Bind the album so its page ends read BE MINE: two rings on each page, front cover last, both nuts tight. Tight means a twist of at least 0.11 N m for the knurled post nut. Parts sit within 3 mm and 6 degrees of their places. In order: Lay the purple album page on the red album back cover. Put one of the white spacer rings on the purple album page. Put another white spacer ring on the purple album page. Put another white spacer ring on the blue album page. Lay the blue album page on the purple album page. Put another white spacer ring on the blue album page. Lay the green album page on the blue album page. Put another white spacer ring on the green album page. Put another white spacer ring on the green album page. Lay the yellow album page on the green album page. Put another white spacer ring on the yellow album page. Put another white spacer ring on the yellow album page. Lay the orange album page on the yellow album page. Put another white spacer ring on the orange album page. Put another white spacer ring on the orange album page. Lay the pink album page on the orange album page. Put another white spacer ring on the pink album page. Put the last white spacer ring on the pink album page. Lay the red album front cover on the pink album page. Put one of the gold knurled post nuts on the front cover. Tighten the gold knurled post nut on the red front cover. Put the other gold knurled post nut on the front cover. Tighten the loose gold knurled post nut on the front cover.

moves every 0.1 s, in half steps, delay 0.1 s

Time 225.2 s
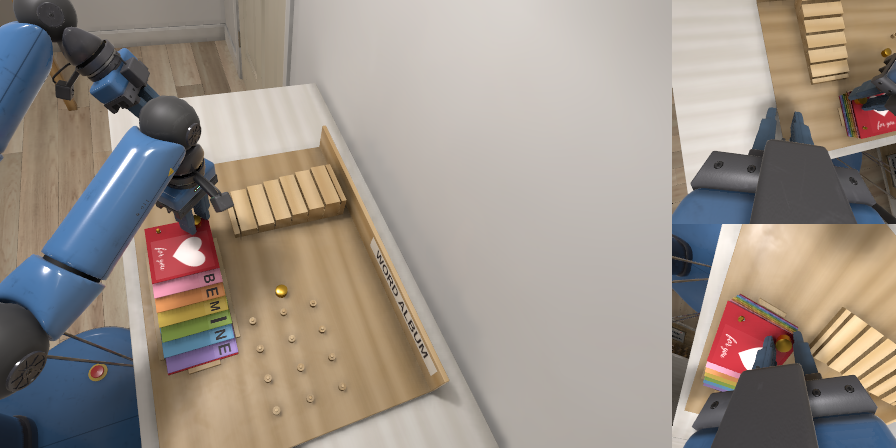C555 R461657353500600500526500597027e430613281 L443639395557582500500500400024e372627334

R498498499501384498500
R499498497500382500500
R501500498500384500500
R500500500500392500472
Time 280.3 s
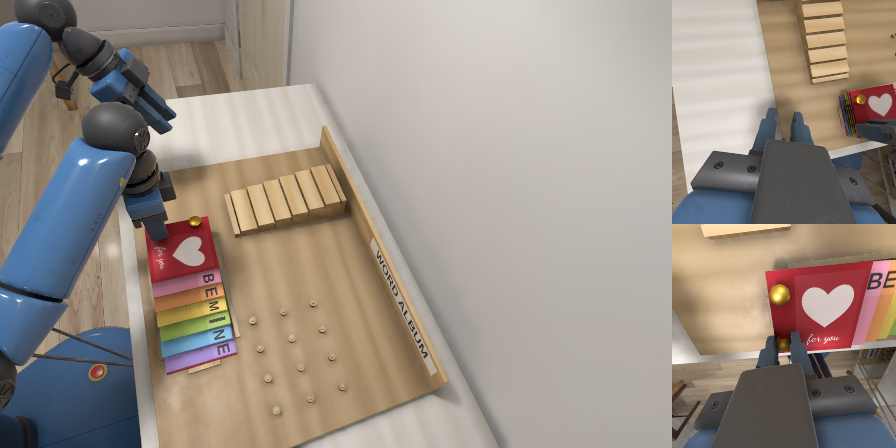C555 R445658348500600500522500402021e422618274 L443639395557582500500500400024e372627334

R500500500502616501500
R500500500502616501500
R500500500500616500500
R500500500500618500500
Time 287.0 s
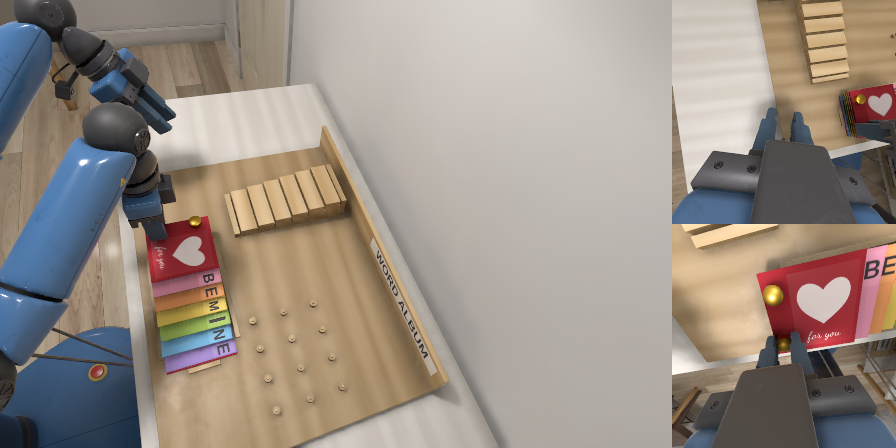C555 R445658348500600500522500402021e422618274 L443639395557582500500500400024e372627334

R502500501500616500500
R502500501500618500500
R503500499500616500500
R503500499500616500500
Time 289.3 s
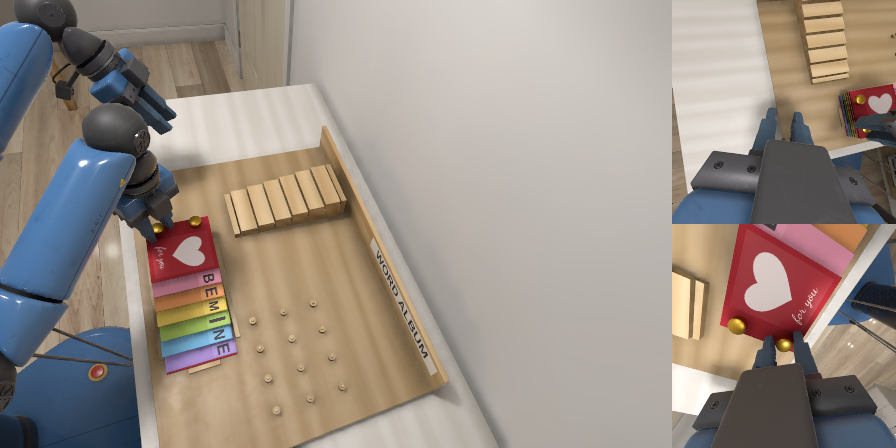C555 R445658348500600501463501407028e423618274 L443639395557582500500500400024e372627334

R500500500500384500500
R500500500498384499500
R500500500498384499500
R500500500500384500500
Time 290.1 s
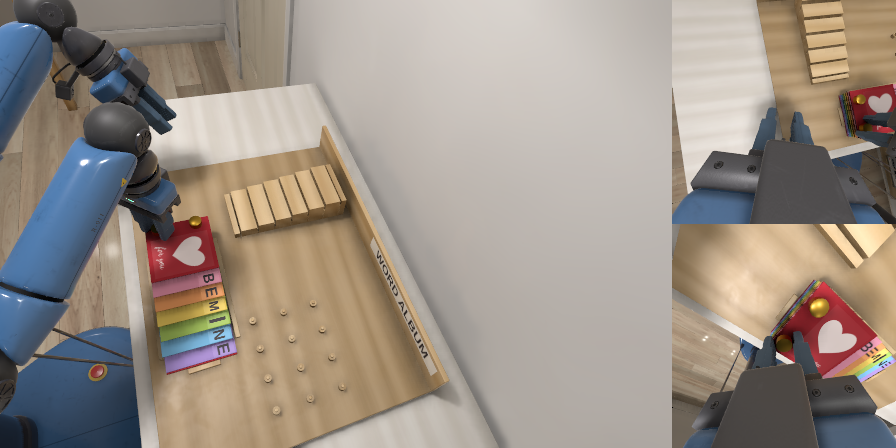C555 R445658348500600500599500484028e423618274 L443639395557582500500500400024e372627334

R500498500500384500500
R500500500500384500500
R500500500500384500500
R500500500501384498500
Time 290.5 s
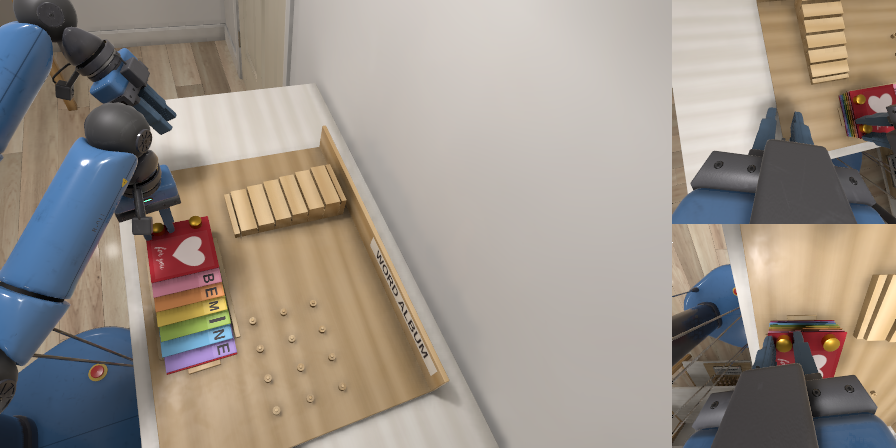C555 R445658348500600500574500567028e423618274 L443639395557582500500500400024e372627334

R500498500501384498500
R498498499500384500500
R500500500500384500500
R500500500500384500500
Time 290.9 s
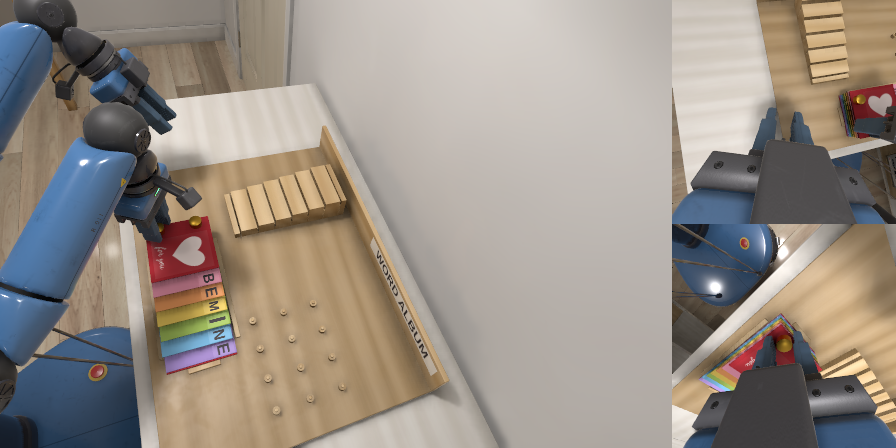C555 R445658348500600500494500600028e423618274 L443639395557582500500500400024e372627334

R500500500500384500500
R500500500500384500500
R500500500500392500472
R500498500500432500500
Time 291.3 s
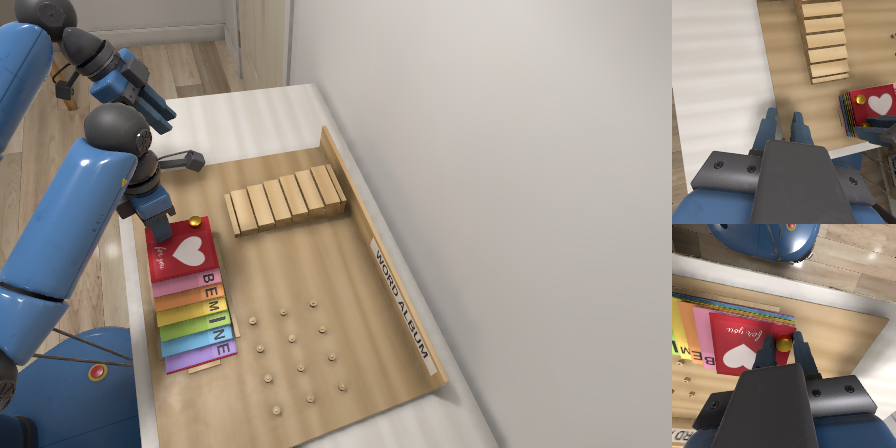C555 R445658348500600500419500559028e423618274 L443639395557582500500500400024e372627334

hold
hold
hold
hold
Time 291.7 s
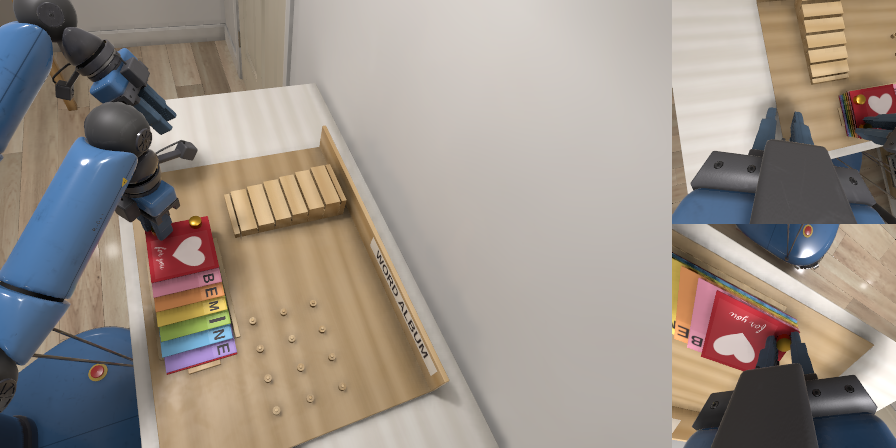C555 R445658348500600500414500551021e423618274 L443639395557582500500500400024e372627334

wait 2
R501500498500548500500
R501500498500598500500
R500500500500614500500
R500500500500614500500
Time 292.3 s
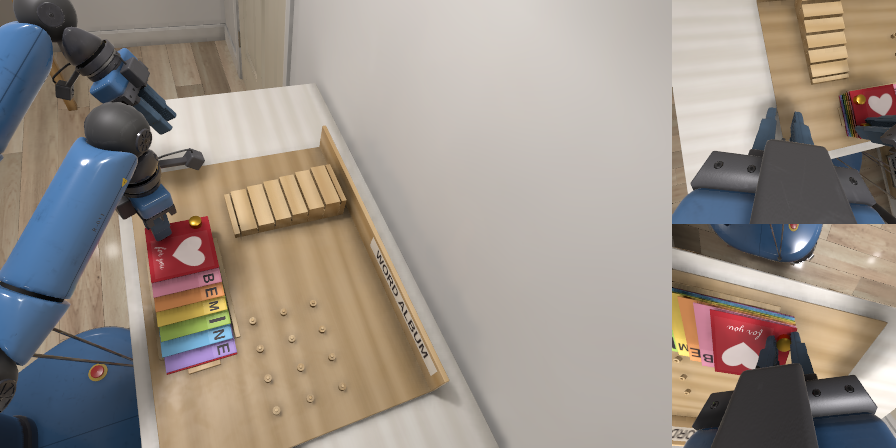C555 R445658348500600500447500585021e423618274 L443639395557582500500500400024e372627334

R498500499500614500500
R498500499500614500500
R500500500500614500500
R500500500500616500500
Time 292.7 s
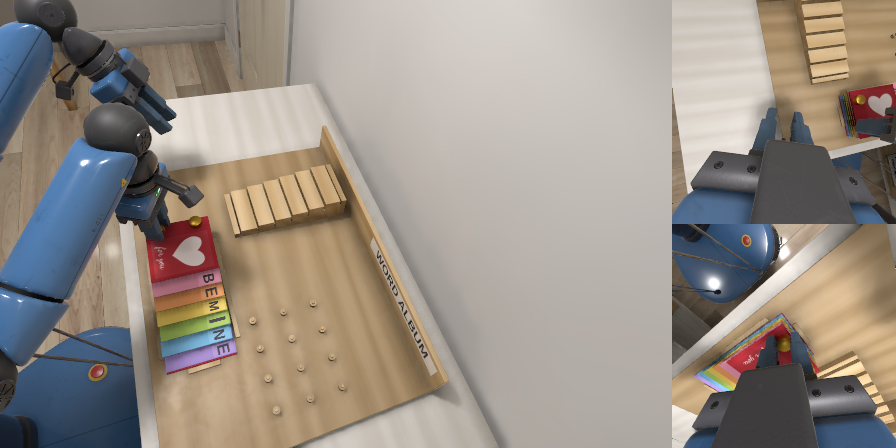C555 R445658348500600500532500595021e423618274 L443639395557582500500500400024e372627334

R500502500500616500500
R500502500500614500500
R500500500500614500500
R499500502500616500500
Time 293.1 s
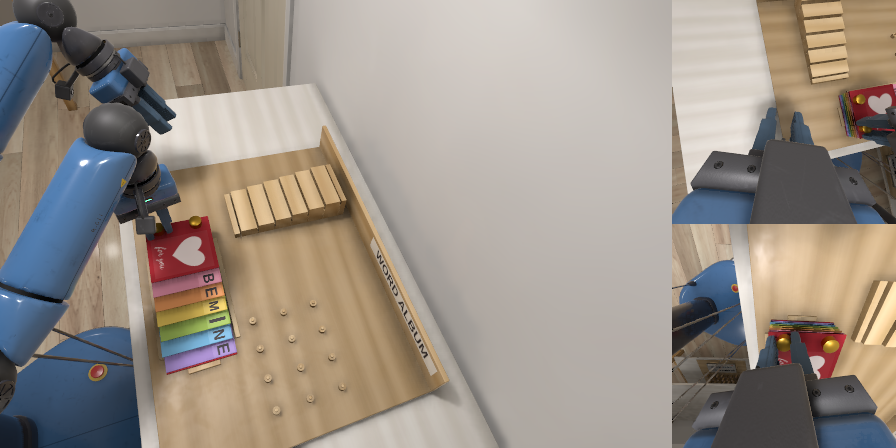C555 R445658348500600500594500535021e423618274 L443639395557582500500500400024e372627334

R499500502500616500500
R500500500502614501500
R502502501502614501500
R502502501500616500500
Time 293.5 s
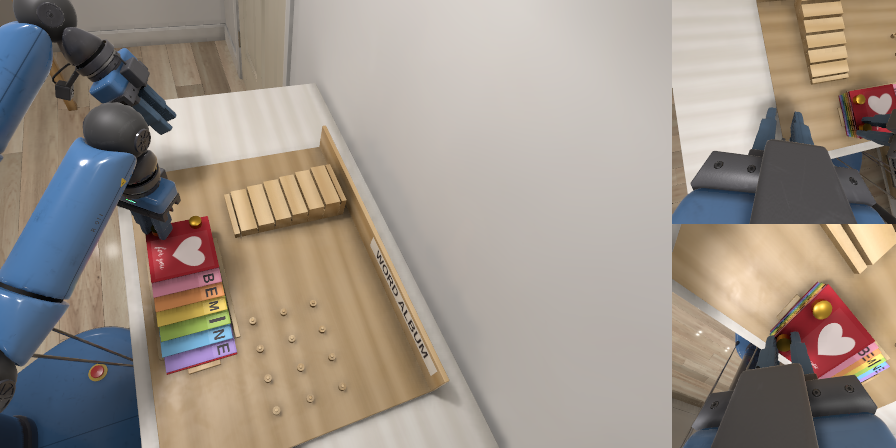C555 R445658348500600500587500450021e422618273 L443639395557582500500500400024e372627334

R502500501500614500500
R502500501500614500500
R502500501500616500500
R502500501500616500500
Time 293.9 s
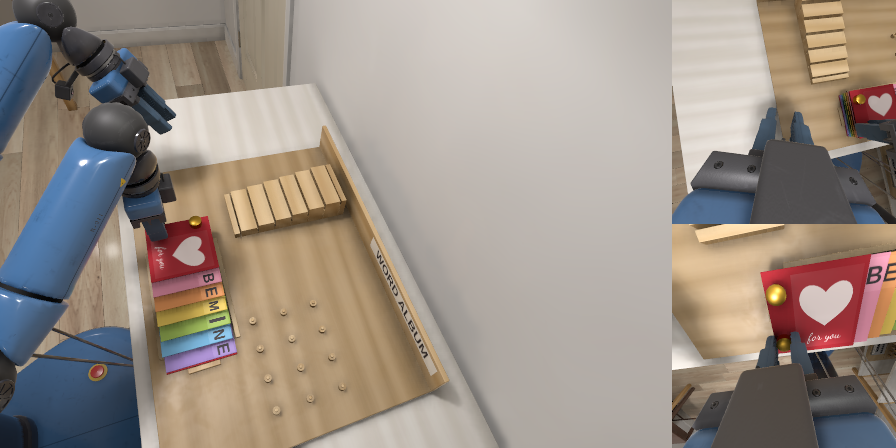C555 R445658348500600500527500404021e422618274 L443639395557582500500500400024e372627334

R502500501500614500500
R500500500500614500500
R500500500502616501500
R500500500502608501500
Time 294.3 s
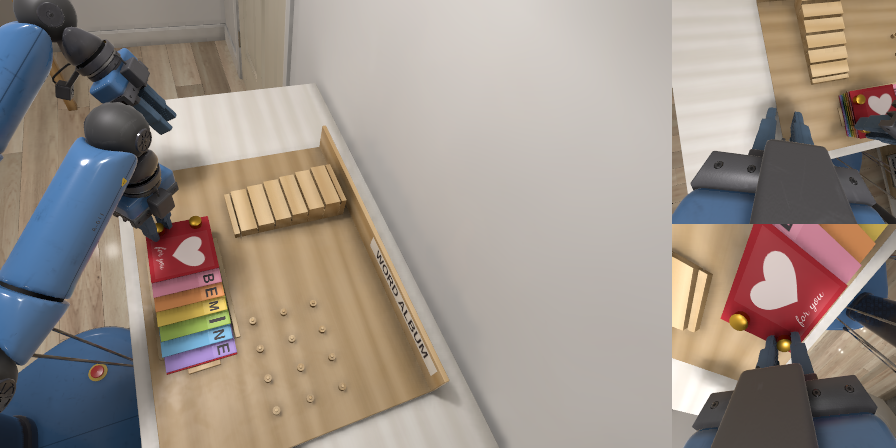C555 R445658348500600500443500418021e423618274 L443639395557582500500500400024e372627334

R500500500500568500500
hold
R500500500500504500500
hold
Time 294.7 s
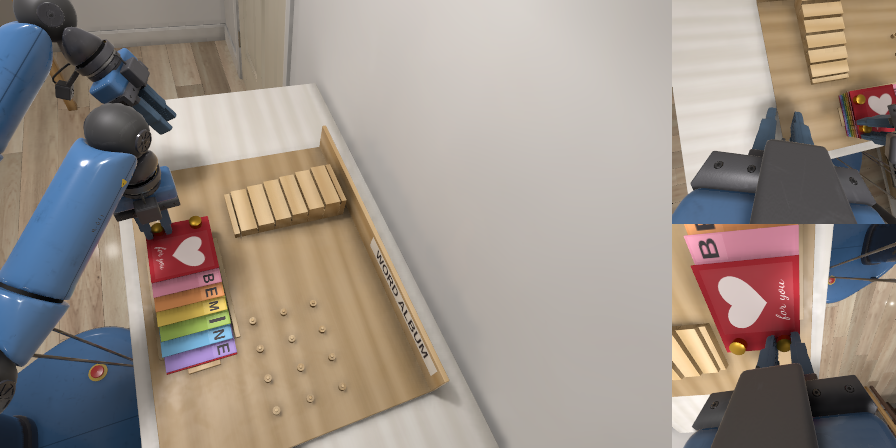C555 R445658348500600500410500457021e423618274 L443639395557582500500500400024e372627334

hold
R500500500500530500500
R500500500500554500500
R500500500500538500500
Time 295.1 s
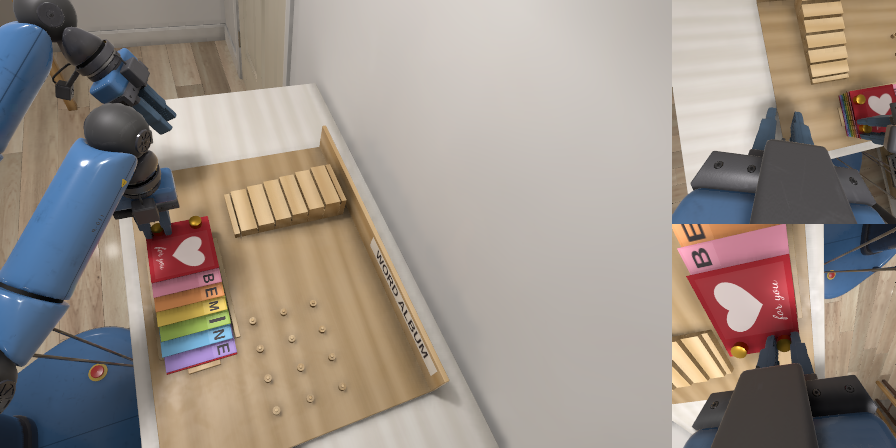C555 R445658348500600500403500476021e423618274 L443639395557582500500500400024e372627334

hold
hold
hold
R500500500500530500500
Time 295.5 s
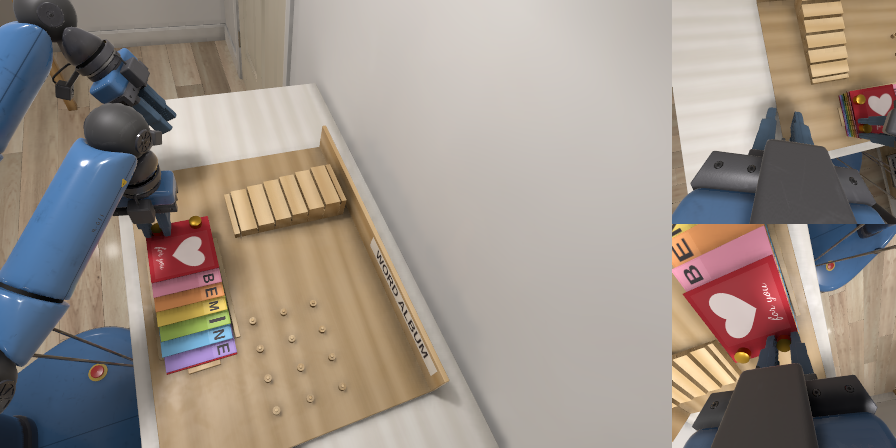C555 R445658348500600500402500481021e423618274 L443639395557582500500500400024e372627334

R500500500500554500500
R500500500500540500500
hold
hold
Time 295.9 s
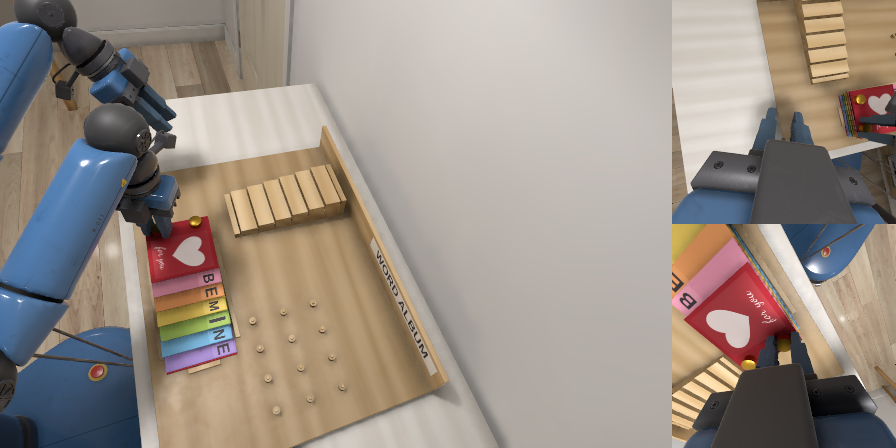C555 R445658348500600500400500508021e423618274 L443639395557582500500500400024e372627334

hold
hold
R500500500500500500511
hold
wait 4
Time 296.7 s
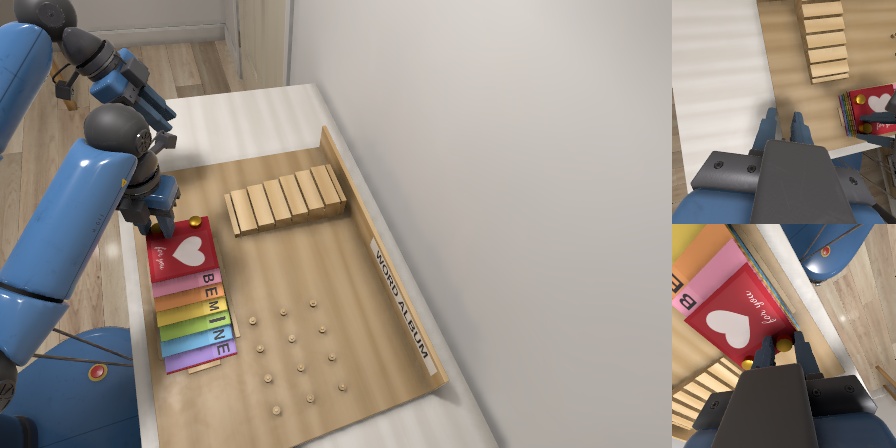C555 R445658348500600500400500508032e423618274 L443639395557582500500500400024e372627334

R501488496
R504462489503500499500
R512452470508500494500
R524464438514500490500
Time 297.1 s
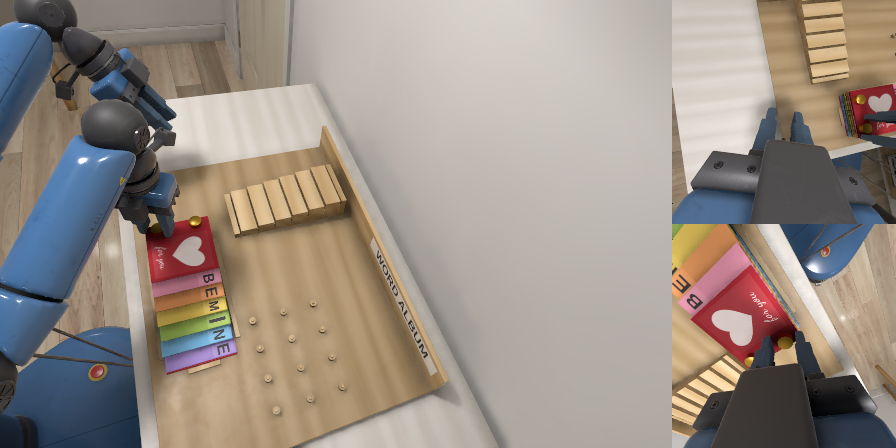C555 R446653347501600502400501508032e422619271 L443639395557582500500500400024e372627334

R535474412515500486500
R539478405513500487500
R537478405510500489500 L500498500
R536478407508500488500
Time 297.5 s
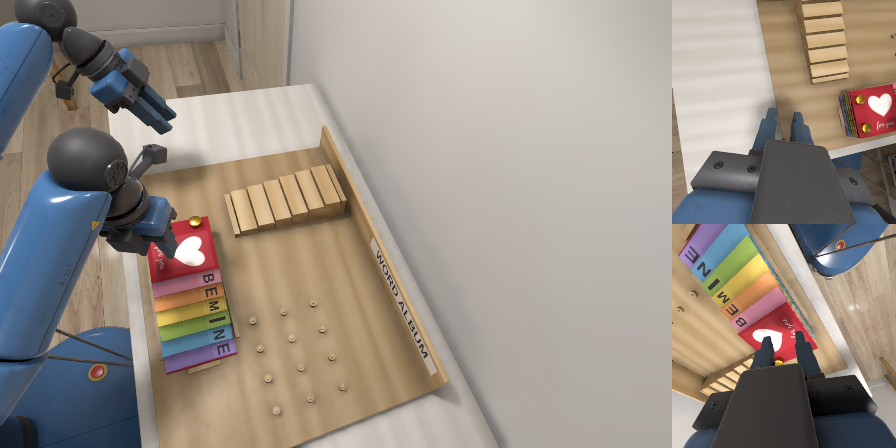C555 R454647328510599513401509508032e419625252 L443639395557582500500500400024e372627334

R538480407506502489500
R538480407505502491500
R536478407503500490500
R539478405502500492500
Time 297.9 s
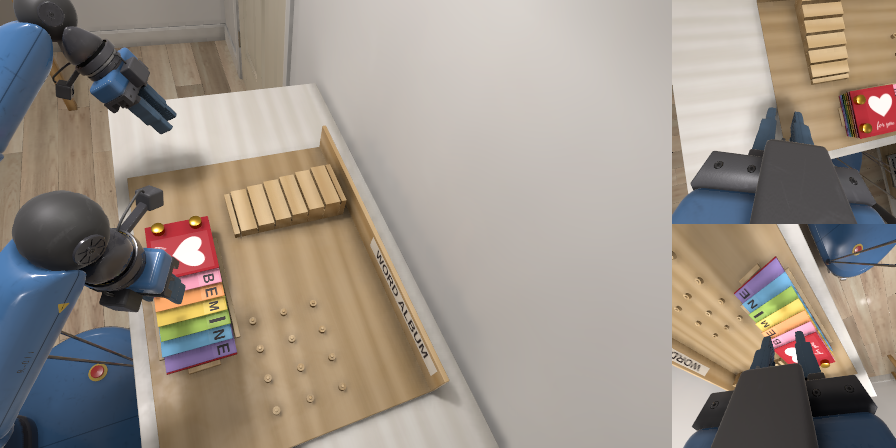C555 R462642307518597519402516509032e413627238 L443639395557582500500500400024e372627335

R534482414502500494500
R527486431502500494500
R519490454
R511494480
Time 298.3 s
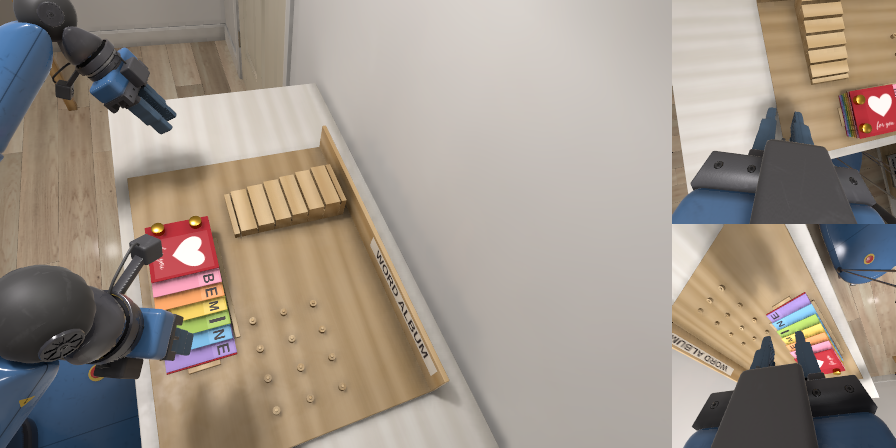C555 R469638290522595521403520510032e407627232 L443639395557582500500500400024e372627335

hold
R500500500
hold
R500500500500500500540 L500500500500500500540
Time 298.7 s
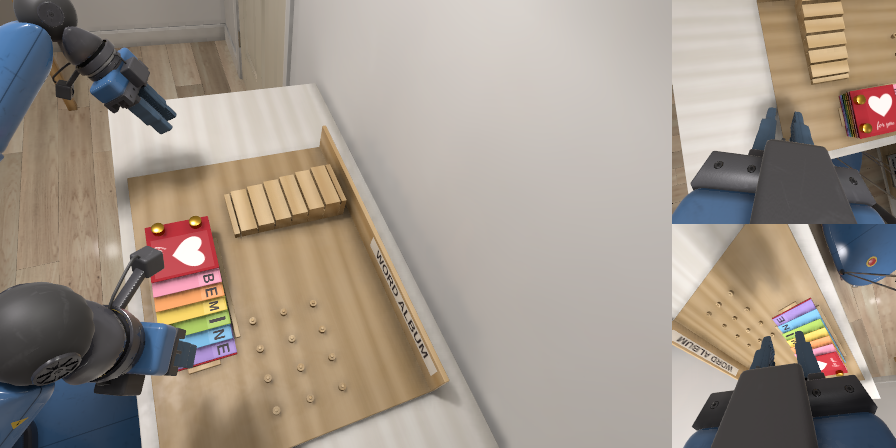C555 R469638288522595520403520510032e407627232 L443639395557582500500500400024e372627335

R500500500500500500540 L500500500501500498540
R500500500500500500540 L500500500501500498540
R500500500500500500540 L500500500500500500540
R500500500500500500540 L500498500500500500540
R500500500500500500540 L500498500500500500540
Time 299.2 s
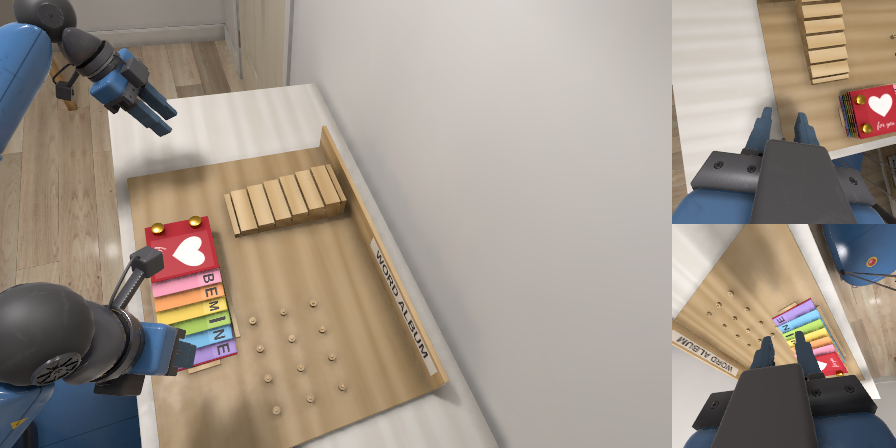C555 R469638289522595520403520510040e407627232 L443639395557582500500500400049e372627334

R500500500500500500540 L498500499500498500538
R500500500500500500532
hold
hold
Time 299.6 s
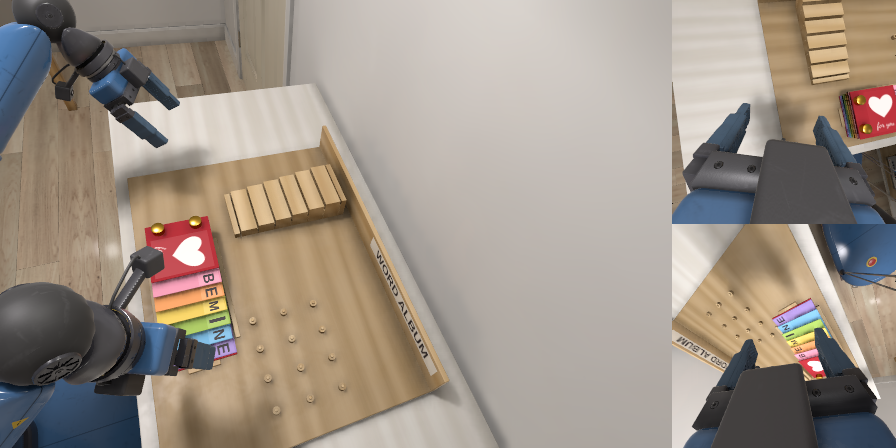C555 R469638289522595520403520510094e407627232 L443639395558582501501500400094e372627334

hold
hold
hold
hold
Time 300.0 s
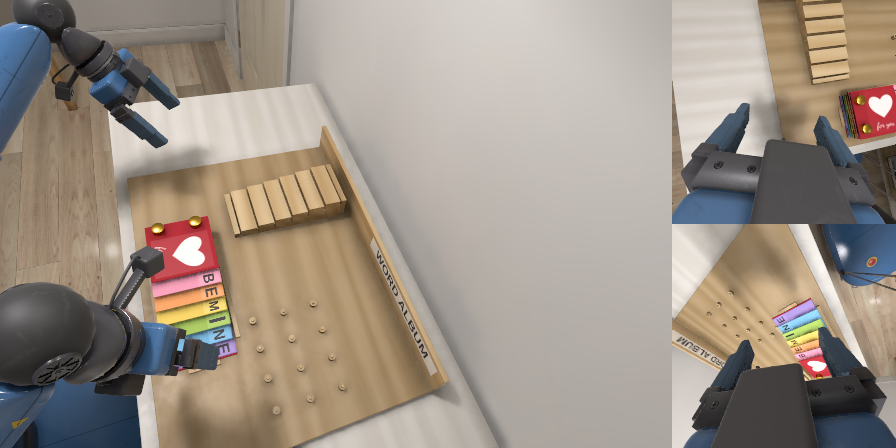C555 R469638289522595520403520510094e407627232 L443639395558582501501500400094e372627334

hold
hold
hold
hold
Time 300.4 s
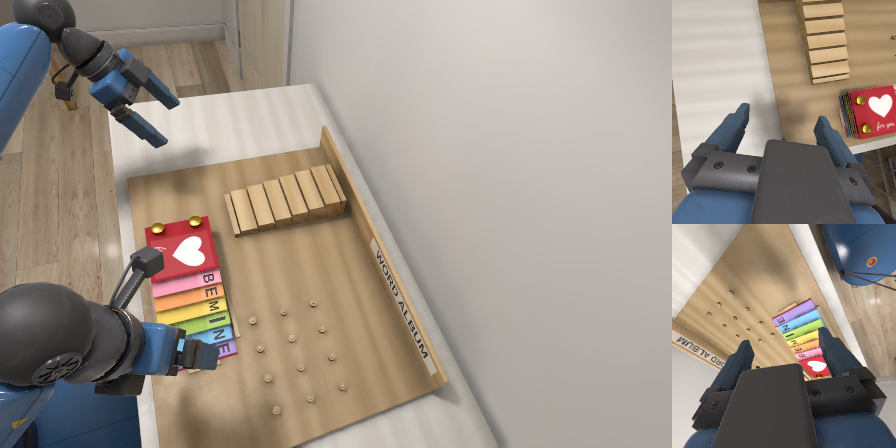C555 R469638289522595520403520510094e407627232 L443639395558582501501500400094e372627334

done
